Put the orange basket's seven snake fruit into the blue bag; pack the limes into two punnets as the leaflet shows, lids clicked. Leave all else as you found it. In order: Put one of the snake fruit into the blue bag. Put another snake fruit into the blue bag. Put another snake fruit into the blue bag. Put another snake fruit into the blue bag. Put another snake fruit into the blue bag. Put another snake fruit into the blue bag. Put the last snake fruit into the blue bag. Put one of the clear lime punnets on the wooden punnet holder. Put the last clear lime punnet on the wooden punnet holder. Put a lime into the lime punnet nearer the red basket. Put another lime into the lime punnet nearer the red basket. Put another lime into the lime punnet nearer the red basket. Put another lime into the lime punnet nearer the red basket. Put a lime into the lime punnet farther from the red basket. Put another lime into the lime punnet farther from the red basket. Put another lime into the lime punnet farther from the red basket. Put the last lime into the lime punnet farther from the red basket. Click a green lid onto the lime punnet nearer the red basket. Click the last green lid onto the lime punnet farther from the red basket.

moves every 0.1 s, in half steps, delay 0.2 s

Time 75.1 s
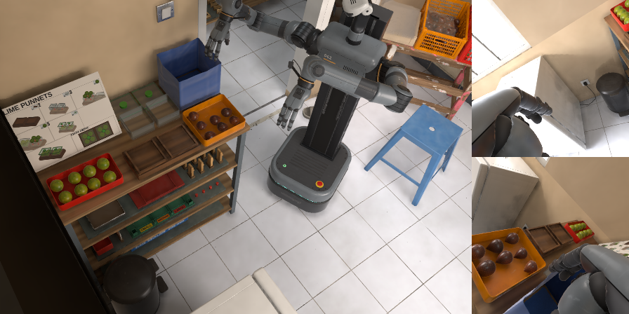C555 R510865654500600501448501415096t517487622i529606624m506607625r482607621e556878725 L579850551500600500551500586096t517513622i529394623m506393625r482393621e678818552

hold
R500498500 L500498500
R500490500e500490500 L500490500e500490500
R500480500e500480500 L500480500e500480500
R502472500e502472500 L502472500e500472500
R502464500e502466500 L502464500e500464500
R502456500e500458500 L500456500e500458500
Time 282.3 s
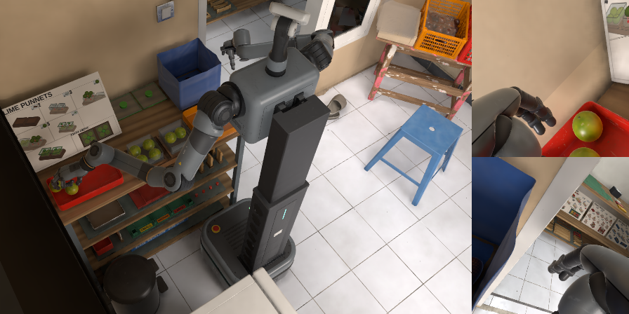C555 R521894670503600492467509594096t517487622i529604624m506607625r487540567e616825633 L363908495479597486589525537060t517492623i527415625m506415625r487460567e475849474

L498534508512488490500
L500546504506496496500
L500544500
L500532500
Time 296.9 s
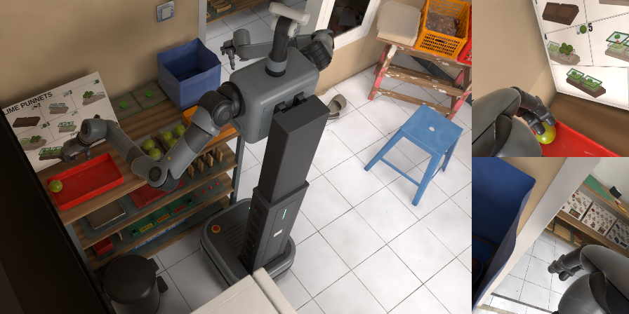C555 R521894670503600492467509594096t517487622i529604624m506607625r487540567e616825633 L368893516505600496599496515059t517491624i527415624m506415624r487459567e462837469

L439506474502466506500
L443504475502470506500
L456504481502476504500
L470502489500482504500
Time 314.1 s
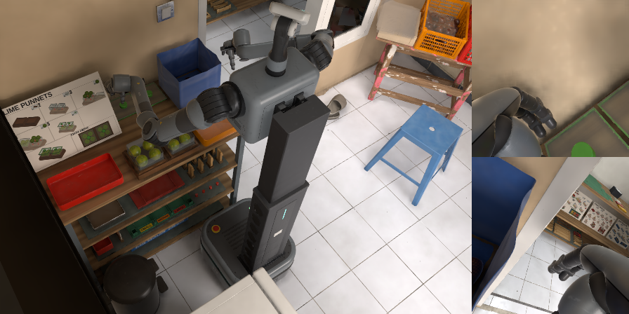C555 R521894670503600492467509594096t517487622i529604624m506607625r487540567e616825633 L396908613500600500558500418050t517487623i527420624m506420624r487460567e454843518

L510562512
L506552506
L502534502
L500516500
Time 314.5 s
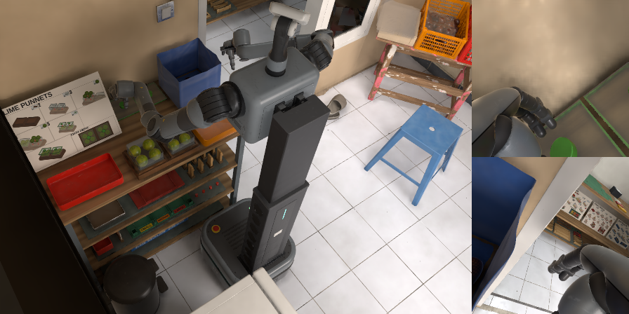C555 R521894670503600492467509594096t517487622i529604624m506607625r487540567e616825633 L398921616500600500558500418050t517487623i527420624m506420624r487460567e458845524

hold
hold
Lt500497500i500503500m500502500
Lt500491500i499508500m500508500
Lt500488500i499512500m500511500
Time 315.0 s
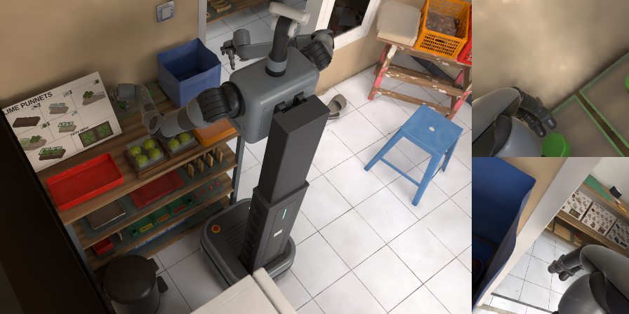C555 R521894670503600492467509594096t517487622i529604624m506607625r487540567e616825633 L398923616500600500558500418049t517486623i527420624m506421624r487460567e458845526

Lt500489500i499511500m500511500
Lt500497500i500504500m500503500
Lt501497499r500500499
Lt502489497i500504498m500503498r500500497
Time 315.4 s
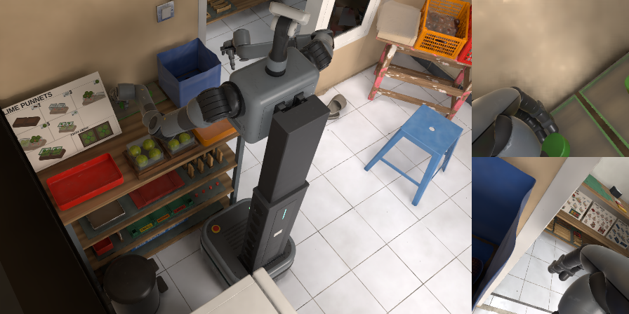C555 R521894670503600492467509594096t517487622i529604624m506607625r487540567e616825633 L398923616500600500558500418030t516477624i526430625m506431625r487460567e458845526

Lt502482495i499508498m500507497
Lr500500497
Lt501483496i499511498m500508498r500500497
Lt501490498i499508499m500505499r500500497
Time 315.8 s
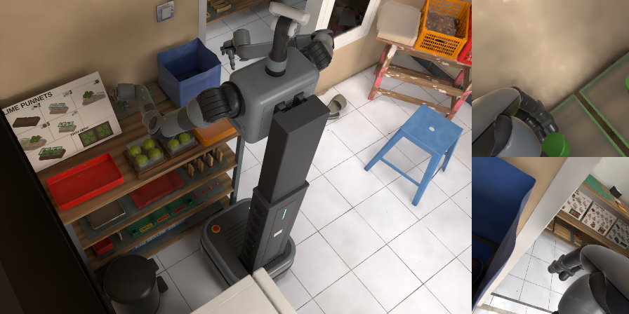C555 R521894670503600492467509594096t517487622i529604624m506607625r487540567e616825633 L398923616500600500558500418028t517475623i526429624m506431624r487460564e458845525

Lr500500497
Lt501489498r500500497
hold
Lr500499498
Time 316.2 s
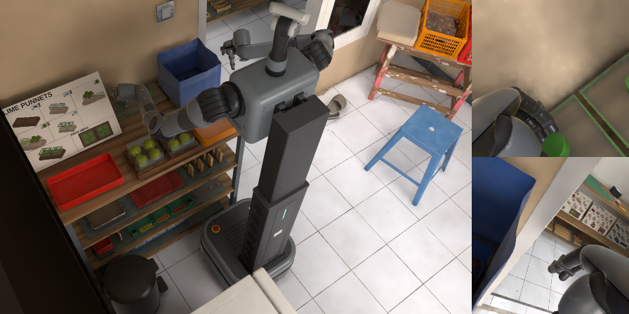C555 R521894670503600492467509594096t517487622i529604624m506607625r487540567e616825633 L398923616500600500558500418028t517476623i526430625m506431624r487460560e458845525

hold
hold
Lr500499499
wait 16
L502480500
L506458498
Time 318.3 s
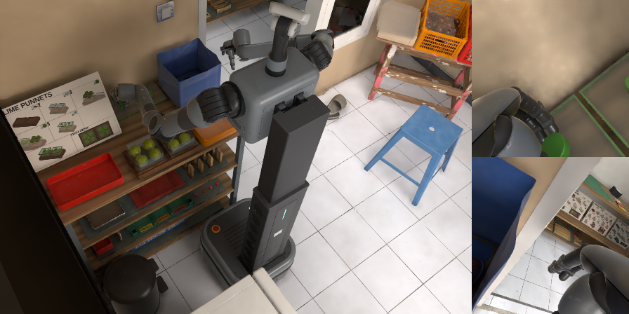C555 R521894670503600492467509594096t517487622i529604624m506607625r487540567e616825633 L398923616500600500558500418028t517476623i526430625m506431624r487458557e458845525

L528444493
L554438483t501487497r500499499
L565440462t501485497i499508498m500506499e502510420
L567446442500500498500t502483496i499509497m500507498e504506408
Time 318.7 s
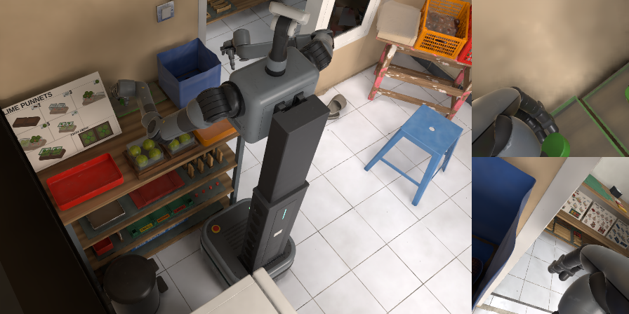C555 R521894670503600491467509594096t517487622i529604624m506607625r487540567e616825633 L402913615500600500558500418028t516476623i526430625m506431624r487458557e458847516

L560456428i499510497e512504406
L556462421
L552468415500502498500t502483496
L548474409
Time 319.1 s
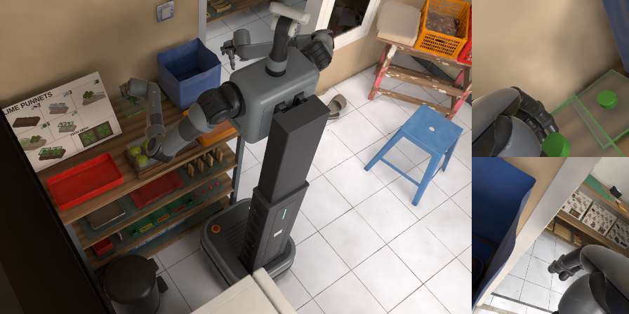C555 R521894670503600491467509594096t517487622i529604624m506607625r487540567e616825633 L416902602500600501558501418028t516475623i526430624m506431624r486457556e461848495

L544478405
L540480405
L536484401
L531488399500500496500
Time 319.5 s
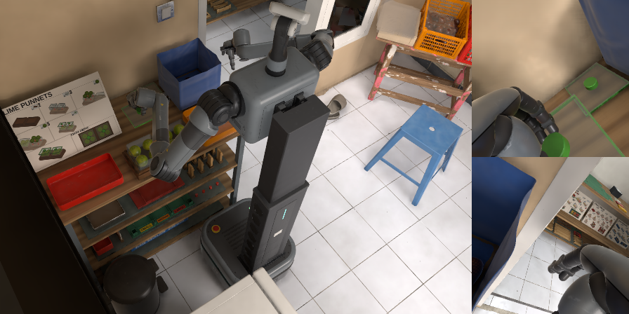C555 R521894670503600491467509594096t517487622i529604624m506607625r487540567e616825633 L426896582500600501557501418028t516475623i526430624m506431624r486457556e467844473

L525492397
L519496397
L505500400
L492506410
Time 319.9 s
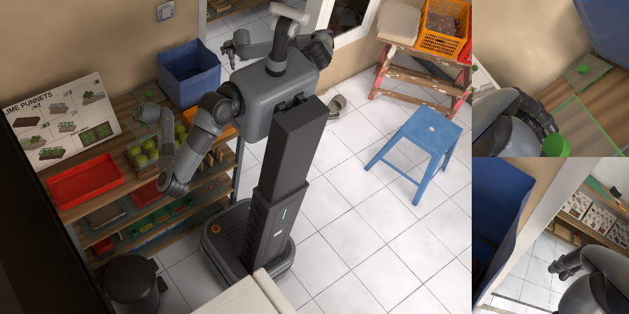C555 R521894670503600491467509594096t517487622i529604624m506607625r487540567e616825633 L433893560501600502557501418028t516475623i526430624m506431624r486457556e477833453

L480510434
L477512463t502486497i499508498m500506498
L484508482t502489498i500507499m500505499
L494502496
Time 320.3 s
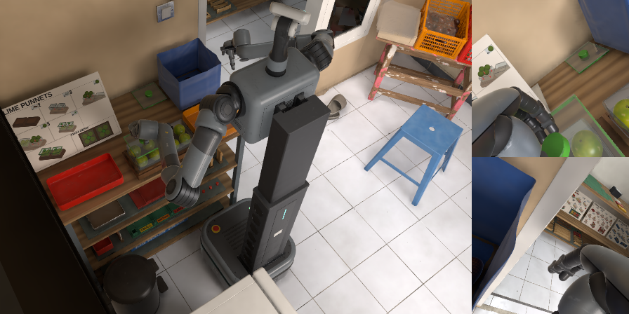C555 R521894670503600492467509594096t517487622i529604624m506607625r487540567e616825633 L431894543501600501557500418028t516475623i526430624m506431624r486457556e482824445

hold
hold
hold
hold
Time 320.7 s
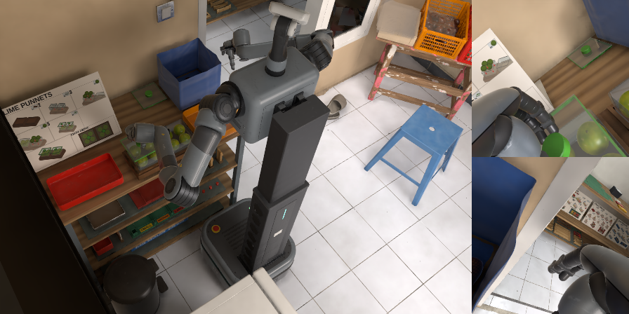C555 R521894670503600492467509594096t517487622i529604624m506607625r487540567e616825633 L429895542502600501557500418028t517476623i526430625m506432625r486457556e481823445

hold
hold
L500502500
L502508498500502496500
L506516494500504492500
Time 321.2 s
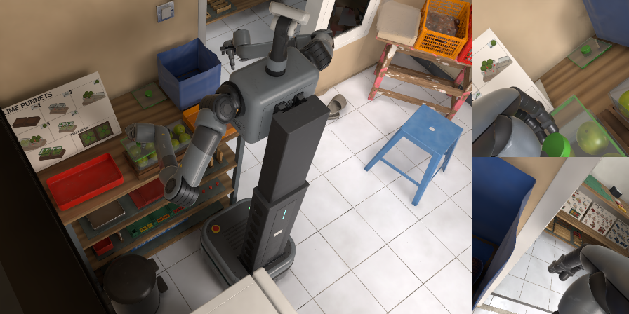C555 R521894670503600492467509594096t517487622i529604624m506607625r487540567e616825633 L429895542502600501557500418028t517476623i526430625m506432625r486457556e481823445

L506520494498504490500
L506518494498502490500
L512510496
L520502495
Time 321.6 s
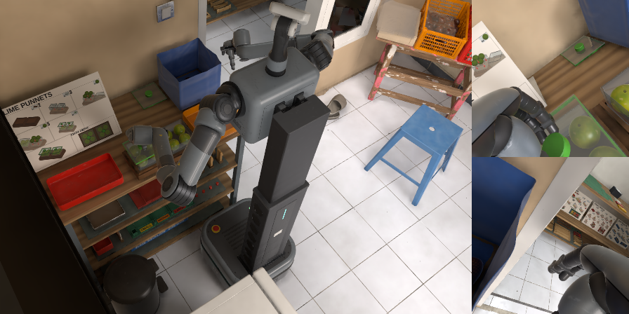C555 R521894670503600492467509594096t517487622i529604624m506607625r487540567e616825633 L431899541508600500555495416028t517476623i526430625m506432625r486457556e478821445

L518502498500500502500
L510504498502500506500
L506506498502500508500t501487497i499509498m500506498
L504506500500500508500t501485496m500507497
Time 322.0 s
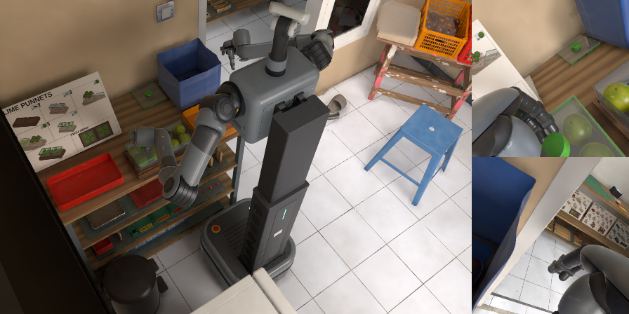C555 R521894670503600492467509594096t517487622i529604624m506607625r487540567e616825633 L433900541507600501555497416028t517476623i526430625m506431625r486457556e482823444

L502508500500500506500t501483495i499511497m500508497
L500510500502500506500
L500512500
L500518498i499509498m500507498
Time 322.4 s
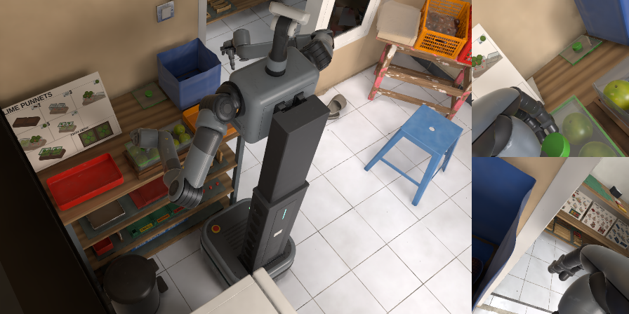C555 R521894670503600492467509594096t517487622i529604624m506607625r487540567e616825633 L434901541501600502555501416028t516476623i526431624m506432624r486457556e485826444

L498524498
L500528498
hold
hold
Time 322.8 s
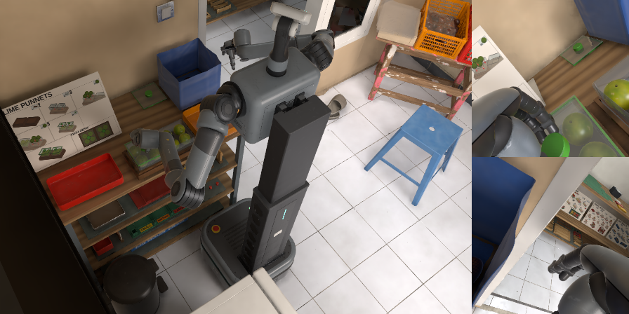C555 R521894670503600492467509594096t517487622i529604624m506607625r487540567e616825633 L434901541500600502555501416028t516476623i526431624m506432624r486457556e485826445

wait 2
L500526496500500500500
hold
L500516496
L500506496
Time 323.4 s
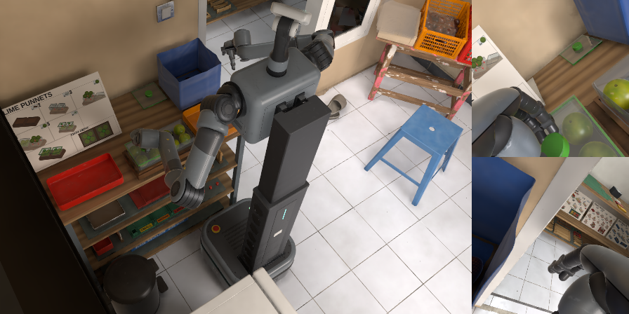C555 R521894670503600492467509594096t517487622i529604624m506607625r487540567e616825633 L434901541500600501555501416028t516476623i526431624m506432624r486457556e485826445

L500494498
L500486498
L500484498t502485497i499508498m500506498
R500498498 Lt502484496i499509498m500507497
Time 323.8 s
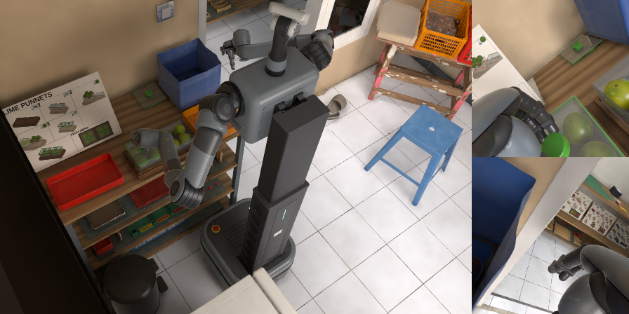C555 R521894670503600492467509594096t517487622i529604624m506607625r487540567e616825633 L433900541501600501555500416028t516475623i526430625m506432624r486457556e485825444

Lt502482496m500508497
R500502500
hold
hold
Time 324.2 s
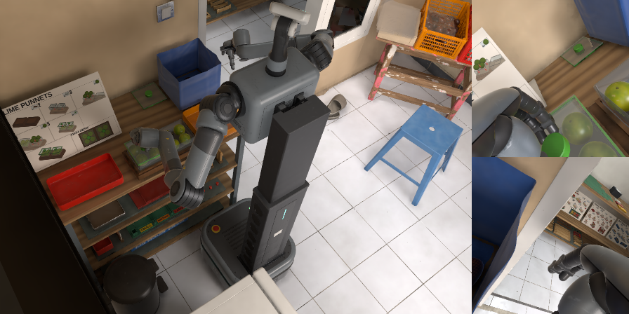C555 R521894670503600492467509594096t517487622i529604624m506607625r487540567e616825633 L433899541501600502555501416028t516475623i526430625m506432624r486457556e485825444

hold
R504500500 L502506500
L500512500t501487497i499507498m500506498
L500508500t500496499i500502499m500502499
